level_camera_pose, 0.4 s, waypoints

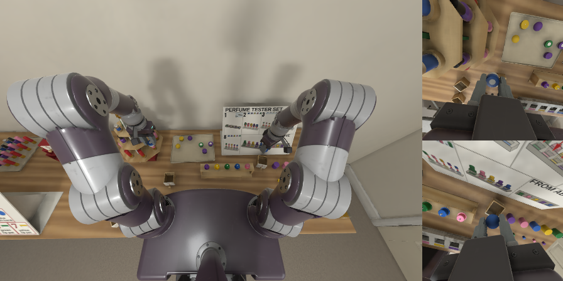R 282 634 362, -1 100 0, 85 0 52, 30. L -290 562 359, 1 100 -1, 100 -1 2, 28. Base. Head 0 57. Camera 787, 0 84 54, 100 0 0
R570658340499600500585500552030 L428641340501600499600499502028 B500500500 E500500

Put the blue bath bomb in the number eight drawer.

R573658340500600500585500552000 L427641340501600499600499502000
